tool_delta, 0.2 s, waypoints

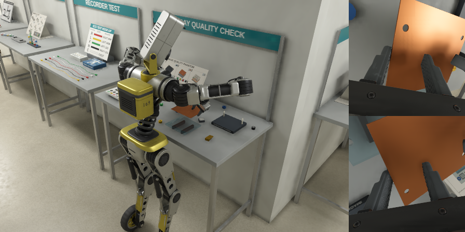R 141 883 1628, -23 85 47, -62 -50 61, 46. L 44 881 1722, 47 85 -22, 62 -50 -60, 46. Base. Camera 984, 0 49 87, 100 0 0

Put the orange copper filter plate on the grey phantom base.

R500503500499500500499 L501501501499500500499 B502500491
